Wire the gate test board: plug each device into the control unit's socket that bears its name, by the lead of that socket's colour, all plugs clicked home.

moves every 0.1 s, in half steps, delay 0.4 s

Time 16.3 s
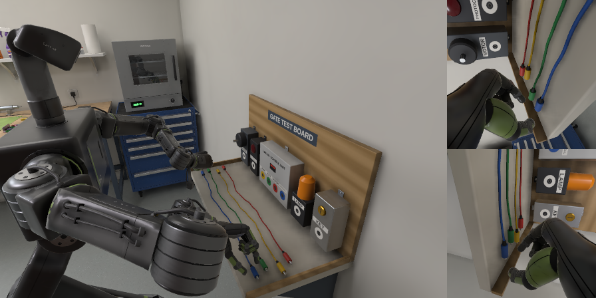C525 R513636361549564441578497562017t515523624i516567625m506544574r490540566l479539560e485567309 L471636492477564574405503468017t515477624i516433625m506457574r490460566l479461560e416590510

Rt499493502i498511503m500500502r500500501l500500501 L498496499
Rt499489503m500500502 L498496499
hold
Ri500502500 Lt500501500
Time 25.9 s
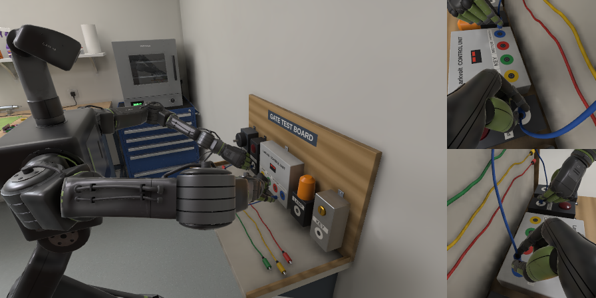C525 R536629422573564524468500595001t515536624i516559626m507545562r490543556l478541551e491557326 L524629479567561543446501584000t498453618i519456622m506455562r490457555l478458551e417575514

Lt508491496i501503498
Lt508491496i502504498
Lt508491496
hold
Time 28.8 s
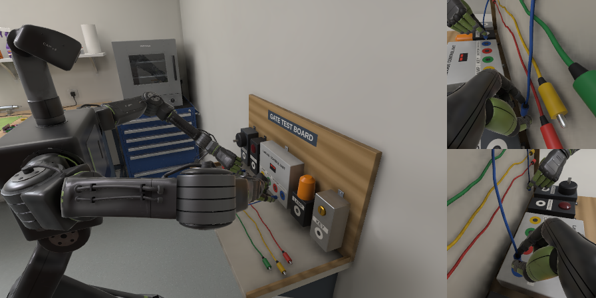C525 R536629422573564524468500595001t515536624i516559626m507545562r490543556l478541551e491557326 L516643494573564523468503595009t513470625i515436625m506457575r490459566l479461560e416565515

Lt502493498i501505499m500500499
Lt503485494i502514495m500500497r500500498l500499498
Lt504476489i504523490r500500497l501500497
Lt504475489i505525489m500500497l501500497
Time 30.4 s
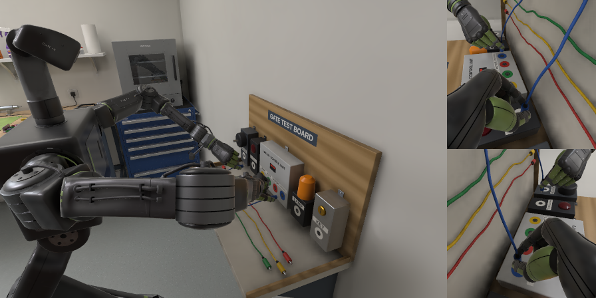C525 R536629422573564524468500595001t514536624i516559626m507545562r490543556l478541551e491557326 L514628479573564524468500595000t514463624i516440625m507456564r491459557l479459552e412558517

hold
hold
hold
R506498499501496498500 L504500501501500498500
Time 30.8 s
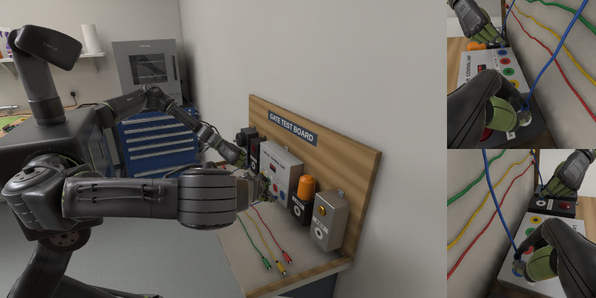C525 R536629422573564524468500595001t514536624i516559626m507545562r490543556l478541551e491557326 L520628478573564524468500595001t514463625i516440625m507455563r490458556l478459551e418556513

R513498499502492497500 L509500501
R514498498501494498500 L510498503
R510498500 L509498501
R509498501501498498500 L508498503
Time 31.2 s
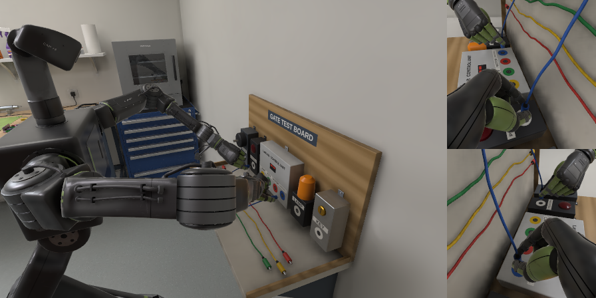C525 R537629422573564525468500595001t514536624i516559626m507545562r490543556l478541551e491557326 L520628479573564524468500595001t514463625i516440625m507455563r490458556l478459551e418556514

R510498503 L509496504
R513498499 L511496505
R516496499t503516494i502484494m500500501 L513496507501500498500
R514498501t503519493i503481493 Lt500485495i502514496r500499499
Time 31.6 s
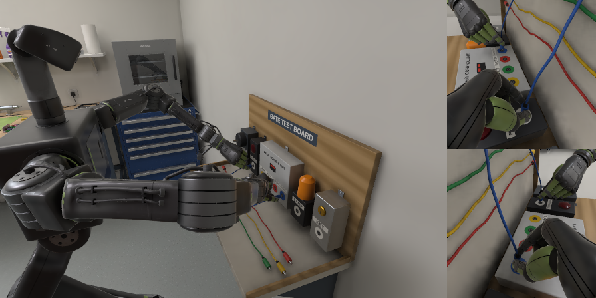C525 R540629423573563528464500593001t514536624i516559626m507545562r490543556l478541551e491559326 L522629479573564525468500595001t514463625i516440625m507455563r490458556l478459551e420556512

Rt503522492i504479492 Lt500482493i502516494
R513498499t502524491i504476490 Lt500479492i503519493
Rt502526489i501473488 L506500505t501477491i504521491
Rt502528487i499470485 Lt501475490i504523490
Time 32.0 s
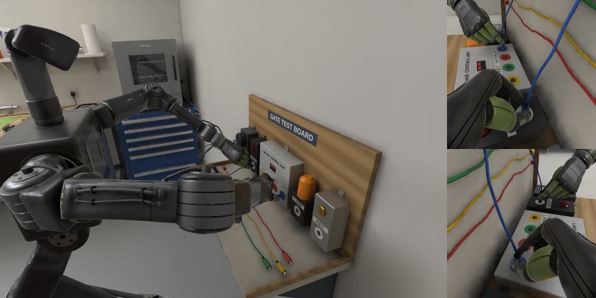C525 R541629423572563529463499593001t515536624i516559626m507545563r490543556l478541551e491560326 L523628480574563524469500595001t516463625i516440625m507455563r490458556l478459551e422556511

Ri505470486 Lt501474489i504524489
hold
Lt502475489
hold
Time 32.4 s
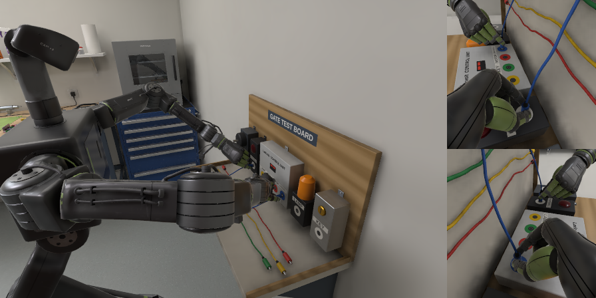C525 R541629423572563529463499593000t515537624i516559626m507545563r490543556l478541551e491560327 L524628480573563524469500595000t515463624i517440625m507455563r490457556l478459551e422556511

hold
R514496498 L507498500
R520496497 L508498499
R525496496 L510498497t504475489
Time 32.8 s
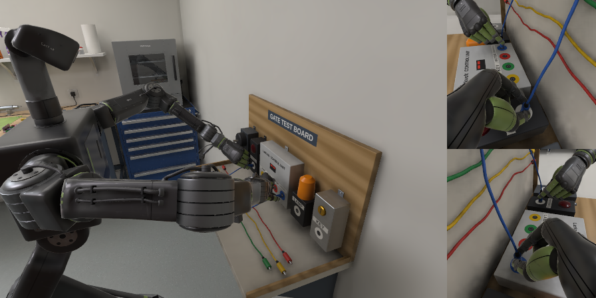C525 R541629423572563529463500593000t515537624i516559626m507545563r490543556l478541551e491560327 L524628480573563525468500595000t514462624i519440625m507455563r490457556l478459551e422556511

R529496494
R529496494 L511498498
R527496493500504497500
R526496494 Lt504475489
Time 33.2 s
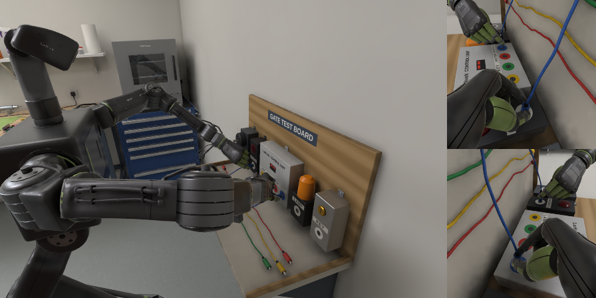C525 R541629423572563529463499593000t516538624i516559626m507545563r490543556l478541551e491560327 L524628480573563525468500595000t514462624i519440625m507455563r490457556l478459551e422556511

hold
L510500500
R520498500 L514500505
R513498502 L519500511
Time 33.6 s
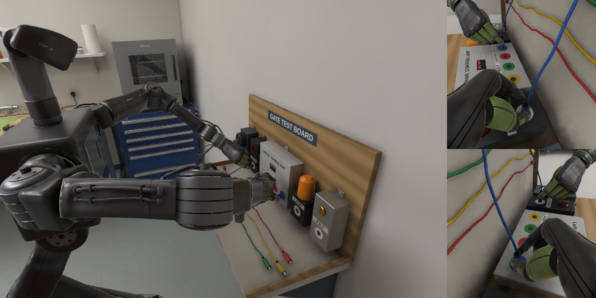C525 R542629423571563530462500593000t517538624i516560626m507545563r490543556l478541551e491560327 L524628480573563525468500595000t515462624i519440625m507455563r490457556l478459551e423556510

L521498512t504475489
R514498501
hold
L511500508t503477491
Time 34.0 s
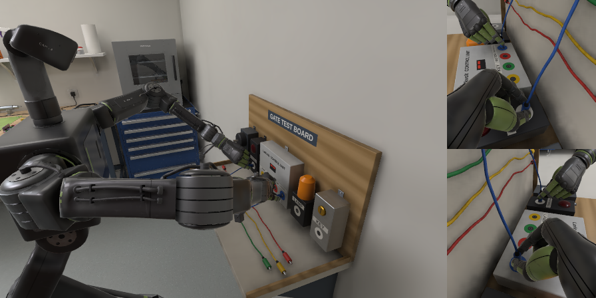C525 R542629423572563529462500593000t517538624i516559626m507545563r490543556l478541551e491559328 L524628480574563524468500595000t515462624i519440625m507455563r490457556l478459551e423555510

hold
R510498500 L506500502
R506498499t501522491i504475489 L500498497
R504498498t501509497i502490497 L498498496
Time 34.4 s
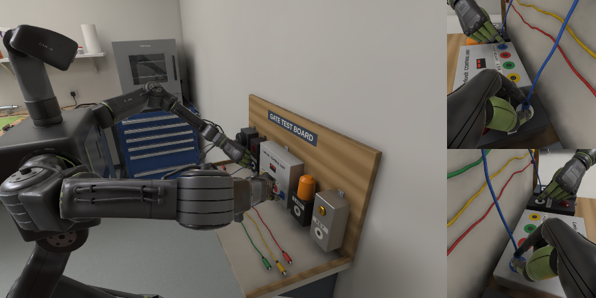C525 R542629423572563529463500593000t517538624i516559626m507545563r490543556l478541551e491559328 L525628481573564524469500595000t516461624i519439625m507455563r490457556l478459551e424555509

Rt500499500i499501500 L498498499500500500500
Rt499497500i498503500 L498498499
Rt499495500i498504500
Rt498493500i498504499m500500503r500499502l500499501 Lt505476490i502526489
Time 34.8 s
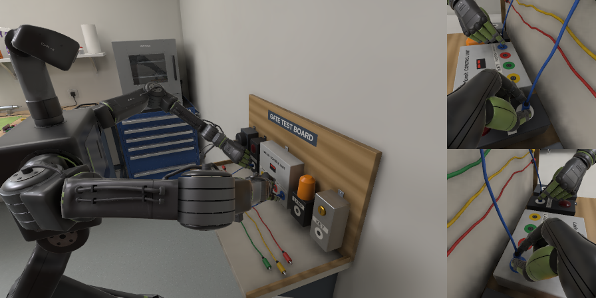C525 R542629423572563529463500593000t517537624i518560626m507545563r490543556l478541551e491559328 L525628480573563525468500595000t516462624i519440625m507455563r490457556l478459551e423555510

Rt499495500i499503499m500499506r500498506l501498505
Rt499497500i500501499m500499504r500499504l500499504
Rm500499506r500497504l500500504 Li505524489
Rt499500500i500499500m500500505r500498504l500499504
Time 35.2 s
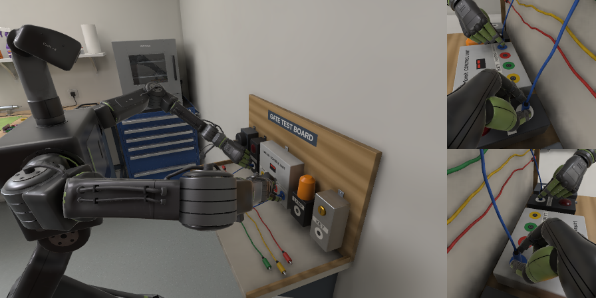C525 R543629423573562528464500593006t517533624i516564627m507545563r490543556l478541551e491559327 L525628480573563525468500595000t516462624i519439625m507455563r490457556l478459551e423555511

Rm500500505l501499504
Ri500499500
Rr500501502
Lt503479492i503520492
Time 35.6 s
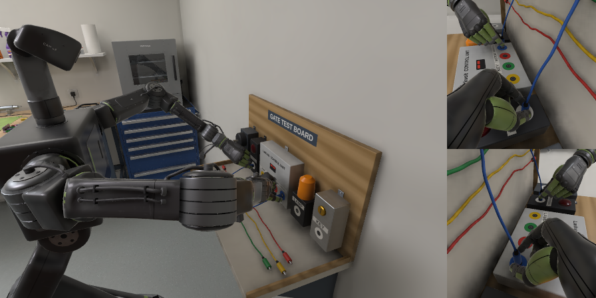C525 R542629423573562528464500593010t516529624i515565625m507544570r490540562l478540556e491559327 L525628480573563524469500595000t516462625i516440625m507455563r490457556l478459551e423555511

R497500500500506500500 Lt501492498i501508498
R496504502500510500500t500504500i500495500 Lt500501500i500499500
R496502502500508500500 Lt500503500i499497500
Rt500504500i501494500 Lt501504500i500496500
Rt500504500i501494500 Lt500504500i500497500
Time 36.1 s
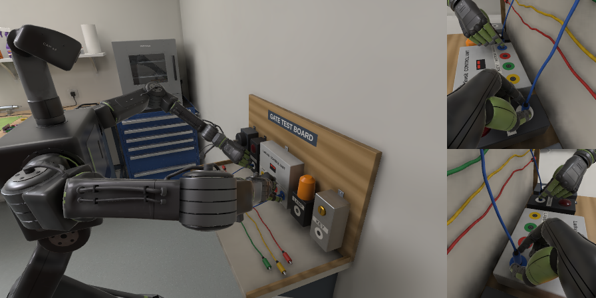C525 R542629423573562528464500593010t515529624i515565626m507544574r490540566l479539559e491559327 L525628480573563524469500595000t515463625i515440625m507455563r490457556l478459551e423555511

R498498496t500504500i500499500
Rt501509497i502489496r500500499 Lt500504500i500501500m500500502r500502502l500501502
Rt502521492i504477490m500500497r500500497l500500498 Lm500501506r500502506l500502505
R498498499t504531485i507467482l501500497 Lt500502500i500501500m500503506r500500505l500501504
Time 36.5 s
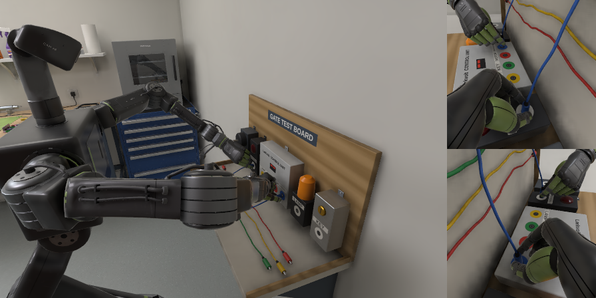C525 R542630424574563524469500595004t515533624i516560626m507544574r490540566l479539559e491559328 L525628481573563525468500595006t516466625i515436625m507455563r490457556l478459551e422555511

Rm500500497r500500497 Lm500501506r500500503
Rt504531485i506468483m500500497r500500497l501501497 Lm499499504r500500502l501500502
Rm500500497r500500497 Lm499499504r500500502
Rm500500497r500500497l500500498 Lr500500502
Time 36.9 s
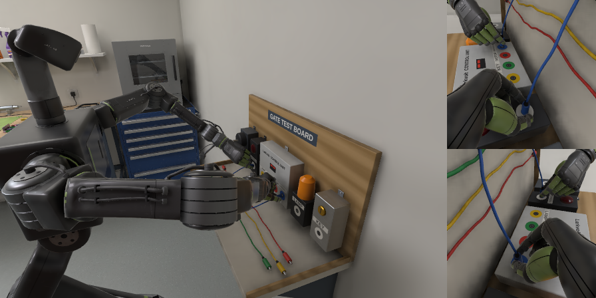C525 R542630424574562524469500595001t515535624i516558625m507544572r490540564l479539558e491559328 L525628481573563525468500595009t516471625i515436625m507456567r490459560l478460554e422555511

Rm500500497r500501497l500500498 Lm500500502r500500502l500500502
Lr500500502
Rm500500497r500501498l500501498 Lm500500501r500500502l500500502
hold
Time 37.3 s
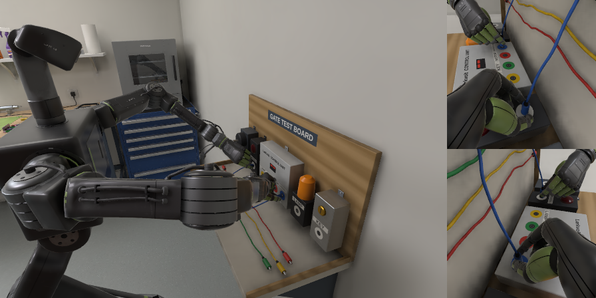C525 R542630424574563524469500595000t515536624i516558625m507544568r490540560l479540555e491559328 L525628480573563525468500595009t516471625i515436625m506457572r490459563l479460557e422555511

Lr500501501
Rm500501498r499501499l500501499
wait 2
R506496499499500502500t505530486r500502499
R513496499498502506500
R518494498497504508500
R523492499497504508500
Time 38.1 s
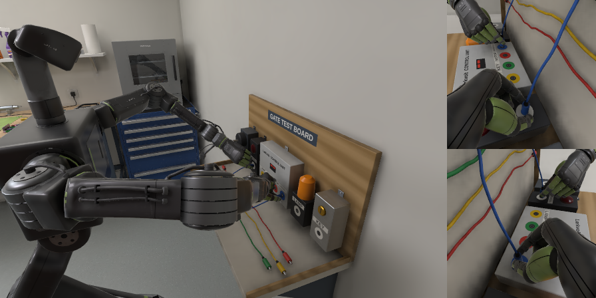C525 R542630424574563524469500595001t515536624i516558625m507545563r490542557l478541551e491559328 L525628481573563525468500595009t516471625i515436625m506457574r490460566l478460559e422555511

hold
R521494498
hold
hold
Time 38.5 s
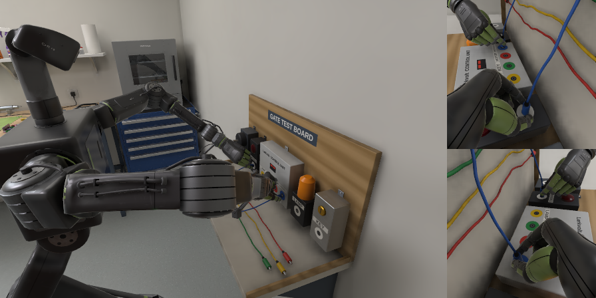C525 R542629424571567523469500595001t516536624i516558625m507545563r490543556l478541551e491556331 L524628480574563525468500595009t516471625i515436625m506457574r490460566l478460559e422555511

R516494494
R515492493
R521492495
R529492494
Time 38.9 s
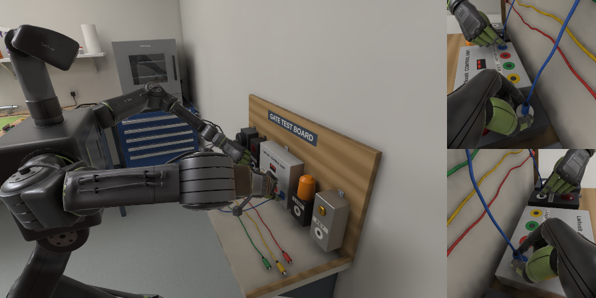C525 R543629424569568523469500595001t518536624i517558625m507545563r490543556l478541551e491555333 L524628480573563525468500595009t516471625i515436625m506457574r490460566l478460559e423555510

R535492493
R540494492
R534496490500504497500 L501498498
R531496491
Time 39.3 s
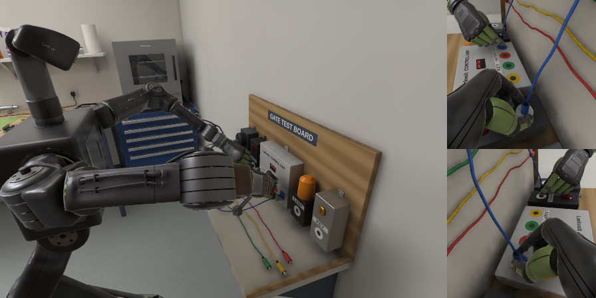C525 R543629424569568523469500595001t518536624i517558625m507545563r490543556l478541551e491554333 L525628481573563525468500595009t516471625i515436625m506457574r490460566l478460559e423555510

R526496491
R520496492
R519496491
hold
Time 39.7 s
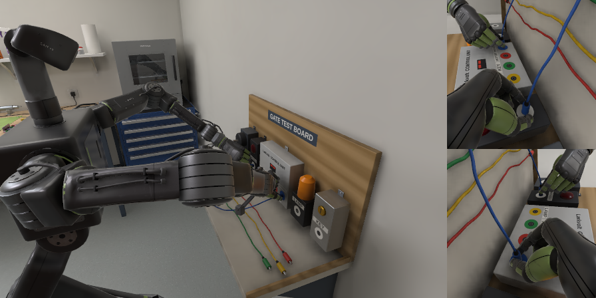C525 R544629424569569523468500595000t519536624i517558626m507545563r490543556l478541551e492554334 L524628481574563525468500595009t516471625i515436626m506457574r490460566l478460559e423555510

hold
hold
R506498495
R494498498
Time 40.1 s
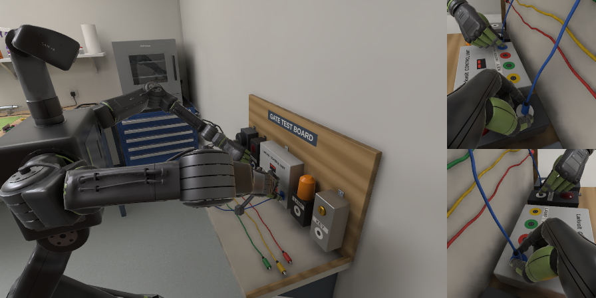C525 R544629424569569523469500595000t519536624i517558626m507545563r490543556l478541551e492554333 L525628481573563525468500595009t516471625i515436626m506457574r490460566l478460559e423555510

R494498498
hold
hold
hold
hold
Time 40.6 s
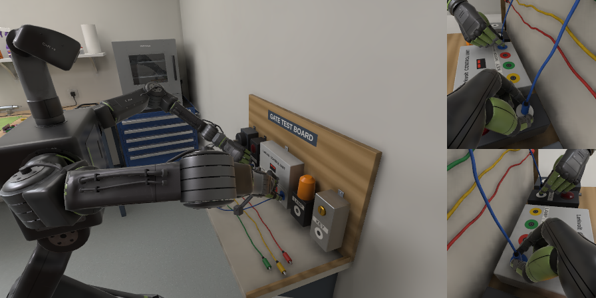C525 R544629424570568522470500595001t517536624i516558625m507545563r490543556l478541551e491554333 L525628481573563524468500595009t516471625i515436626m506457574r490460566l478460559e423555510

Rt501516494i503483493
Rt500501500i500500501
Rt500498500i500502500
Rt500496500i499504500
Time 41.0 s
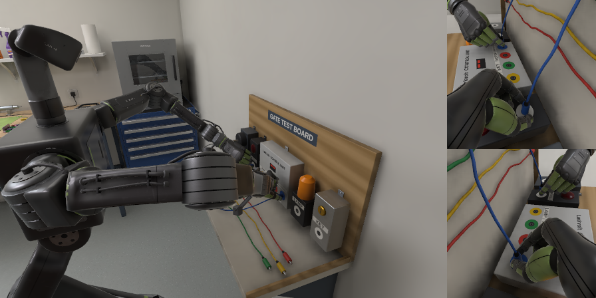C525 R543629424570568522470500595001t517536624i516558625m507545563r490543556l478541551e491554332 L525628481573563525468500595009t516471625i515436626m506457574r490460566l478460559e422555511

Rt500495500i499504499m500500502r500499502l500499501
Rt499496500i499504499m500497504r500500504l501497503
Rm500500505r500499504l501498505
Rt499499500i500501500m500498505r500497504
R492484497500506500500t499500500m499500507r500497504 L492486497500494500500
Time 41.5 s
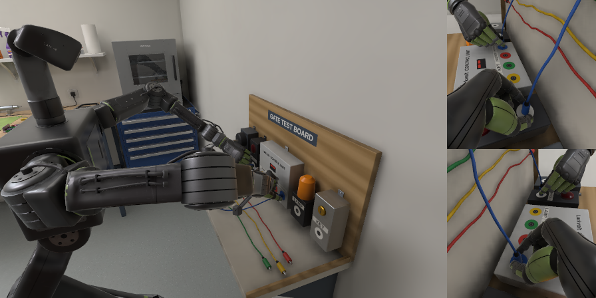C525 R543629424570568522470500595006t517532624i516562626m507545563r490543556l478541551e491554332 L525628480573563525468500595009t516471625i515436626m506457574r490460566l478460559e422555511

R481464492501516498500i500499500r500499504l500500502 L481468492500482500500
R477458481501524498500m500500502r500500502 L473462490500472500500
R480472466500530500500m500501502r500500502l500500502e491466489 L468476497500468500500
R486488455500532500500r500500502 L470488503500466500500
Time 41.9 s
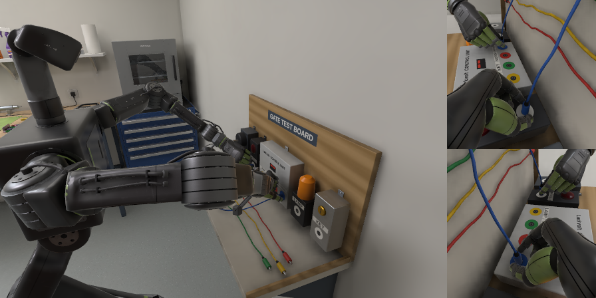C525 R543629424570568521471500596010t516529624i515565625m507543569r490541561l479539556e491554332 L525628481573563525468500595009t516471625i515436626m506457574r490460566l478460559e422555511

R492498450500532497500l500500502e497506473 L473496507500466500500
R493500448500532497500t500499500i500501500e498520469 L474498509501466498500i500499500e485544504
R491502447500534500500e498524469 L474500509501464498500
R490502449500532500500e498522476 L474500509500464500500
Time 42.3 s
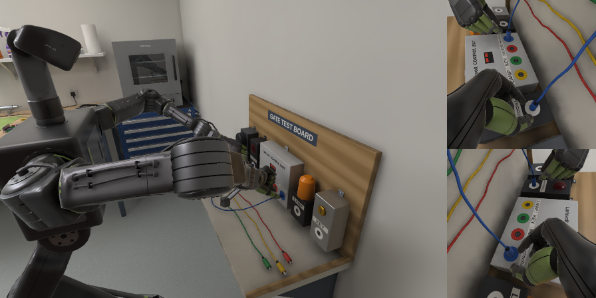C525 R539622418574567508490500599010t515529624i515565625m506543573r490540565l478539558e490547330 L519622481566564540449500586009t516471625i515436626m506457574r490460566l478460559e414561516

R492500450500532497500e498518482 L474498509500466500500
R492502450500532497500e499518484 L473502510501466498500t499501500
R493502451500532497500e499524484 L473504510501464498500
R493504451498532499500e499526484 L473504510500464500500
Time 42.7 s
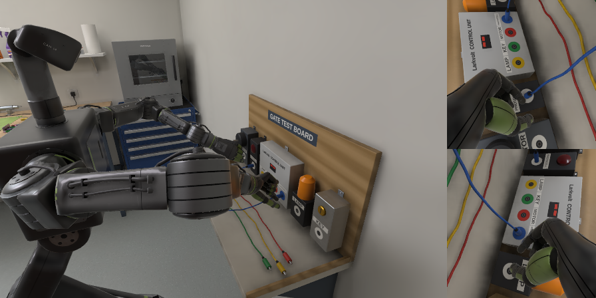C525 R538623406574567489515500599011t515528624i516565625m506544574r490540566l478539560e489550323 L513622484554563556428501569010t516471625i516435626m506457574r490460566l478460559e410571518

R493506448500534500500e500520490 L475504511500466500500
R493506448501534498500e500510497 L475504511503466500500
R492508450500532497500 L475508511502464501500
R492508450498532499500 L473508510500466500500
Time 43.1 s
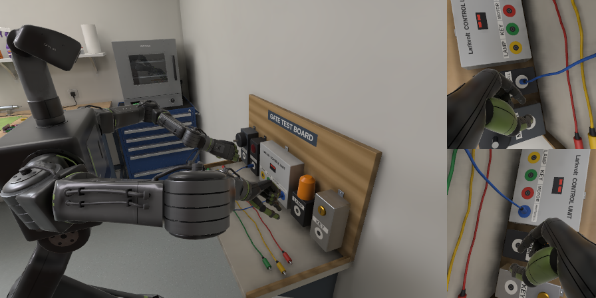C525 R537623395570565472538499593011t515528624i516565625m506544574r490540566l478539560e488554318 L506623487538563567412502547011t515471625i516435626m506457574r490460566l478460559e412574517

R495506449498532499500 L475506511501466498500
R495512449498532499500 L475510511500464500500
R495512449501532498500 L476512512500464500500
R495514452501532498500 L479514512502466501500e524512480
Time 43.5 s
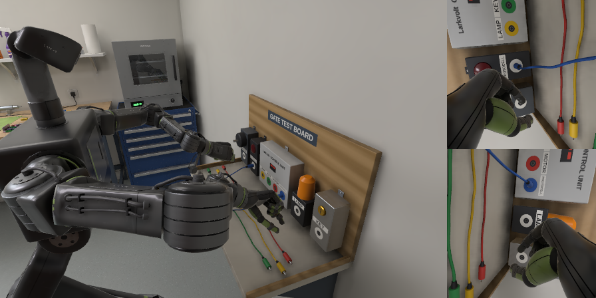C525 R535625383562565456559499580011t515528624i516565625m506544574r490540566l478539560e488557316 L500625489519564575403502523011t515472625i516435626m506457574r490460566l478460559e416577514

R495518459498534499500 L479518512502466501500e525510479
R498526472498532499500 L486526509501466498500
R499540484500532497500 L493540507501466498500
R499536494501526498500 L498534503500472500500
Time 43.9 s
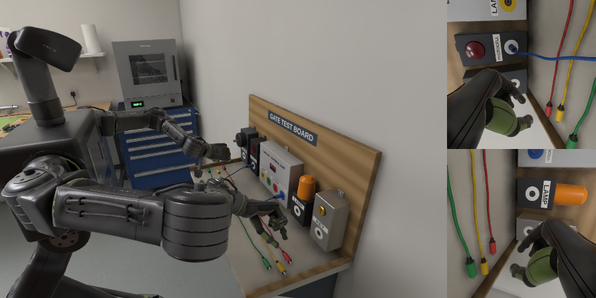C525 R534628371549565442577498564011t515528624i516565625m506544574r490540566l478539560e488560315 L494627492499564577400503496011t515472625i516435626m506457574r490460566l478460559e420581511

R498518499500512500500 L498516499
hold
L496496499
hold
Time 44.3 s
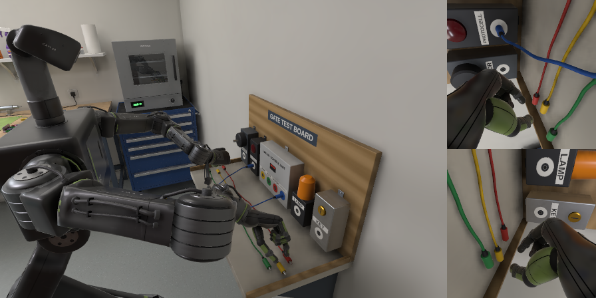C525 R533636365535564432590497543011t515528624i516565625m506544574r490540566l478539560e489565319 L491635494479564574404503471011t515472625i516435626m506457574r490460566l478460559e425585506

hold
hold
L502498501
hold
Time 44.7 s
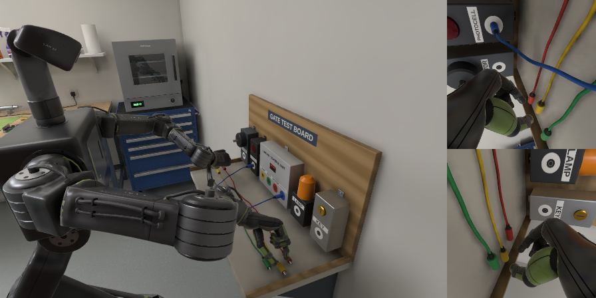C525 R533637365533564431591497540011t515528624i516565625m506544574r490540566l478539560e490567321 L491636494477564573405503468011t515472625i516435626m506457574r490460566l478460559e427587504

hold
hold
R499516502500502500500t500503499i500497499l501500500e504504515 L494516498t500499500i499502500
R498534503500504500500t501510498i501490498m500500498r500500498l501500498 L491534496500502500500
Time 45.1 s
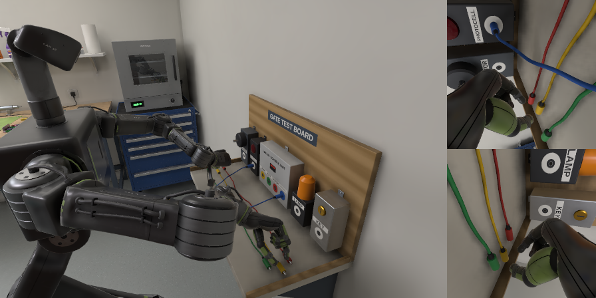C525 R533637365533564431591497541011t515528624i516565625m506544574r490540566l478539560e490567321 L491636494477564573405502468011t515472625i516435626m506457574r490460566l478460559e427587504

R498534503t500504499i500496499m500499500r499500500l501500500 L492536497500504500500i500501500
R499522502t500510497i501490497m500500498r500500498l500500498 L497524500
R497510500t499495502i499505502m500500501r500500501l500500501 L497512500
Rt500494502i499506502
R498502499500500500500t501494502i499506502
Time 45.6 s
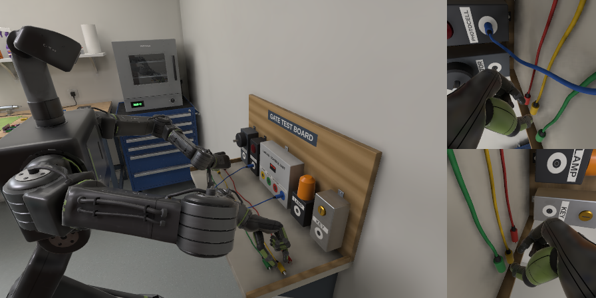C525 R533641366531564430592497539006t516532623i516562624m506544574r490540565l479539559e491569324 L490640494478564573405502469010t515471625i515436626m506457574r490460566l478460559e426589504

Rt501503501i500496500 Lt501494500i500506500
Rt502506500i501494500
Rt501507500i501493500 Lt501493500i501507500
Rt501507499i501492499 Lt501493499i501508499
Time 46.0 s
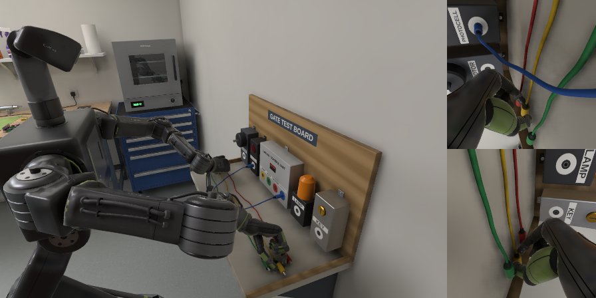C525 R533644366531564430592497539006t514532624i515562625m506544574r490540565l479539559e491571325 L490643494479564574405503470009t514470625i515436626m506457574r490460566l478460559e426591503

Rt501505499i501493498 Lt501494498i501508498
Rt502514495i503483494m500500498r500500498l500500498 Lt502484494i503517493m500500498r500500498l501500498
Rt503523490i505475488m500500497r500500497l501500497 Lt503476489i505526488m500500497r500500497
Rt504526488i506472487m500500497 Lt503473488i505527487m500500497r500500497l501500497
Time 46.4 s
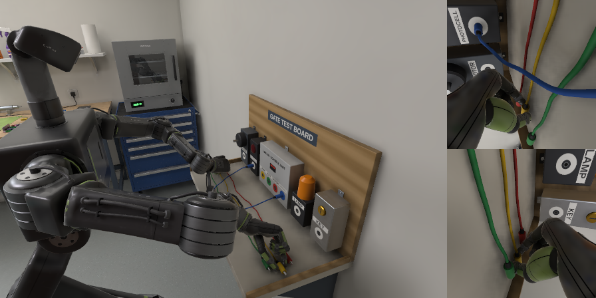C525 R533644366532564430592497539003t514534625i515561626m506544574r490540566l479539559e491571325 L490643494479564574405503470003t514466625i515439626m506457574r490460566l478460559e426591503

R497496498500498500500t504526489m500500497r500500497l501501497 L497494498500502500500m500500497r500500497
R494474501500486500500m500500497r500500497 L497472493500514500500m500500497r500500497l500500498
R495448506500472500500t503523491i504476490m500500497l500500498 L501448488500530500500t504478491i504524489m500500497r500500497l500500498
R498444516500464500500t502516495i503484494m500500497r500500497l500500498 L511446478500536500500t504485495i502516494m500500497r500500497l500500498e485462524
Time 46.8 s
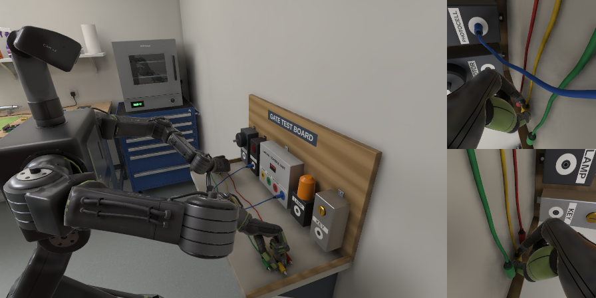C525 R534644366532564430592497539000t514536624i516559626m506544572r490540564l479539558e491571325 L491643494479564574405503470000t514464624i516441626m506457572r490460564l479460558e426591503

R500458524499464502500t502513496i502487496m500500497l500500498 L519460467499536502500t504488497i502513496m500500497r500499497l500499498e496468512
R503470530499464502500m500500497r500501497l500501498 L527470463499536502500t503488496m500500497l500499498e501478506
R505474531500464500500m500500497l500501498 L528474461500538500500m500500497r500499498l500499498e501478506
R504474532500464500500t503513496m500500497 L529474459500538500500i501513495l500499498e501478506
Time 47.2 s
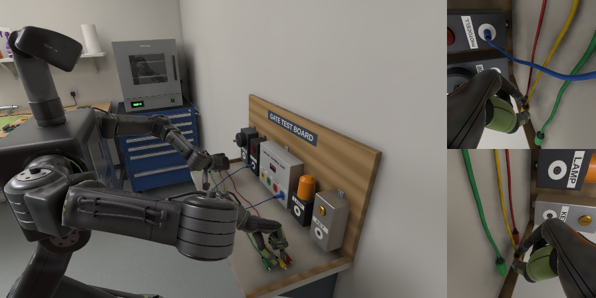C525 R534638367539564434587497549000t514536624i516558626m506544569r490540561l479540555e490567321 L491638493487564576402503481000t513464624i516441626m506456569r490460561l479460555e423587507

R504474532500464500500m500501498r500501499l500501499 L526474460500536500500m500499498r500499499
R504478532500464500500 L526478460500536500500t503486496i502514495
R503480530500464500500t503515495i502485494r499501499e489504475 L526482460500538500500t503486496i502512496r499499499
R505484531500464500500t503514496i502487495r499501499 L525486462499538502500t503485495i502514495r499499499
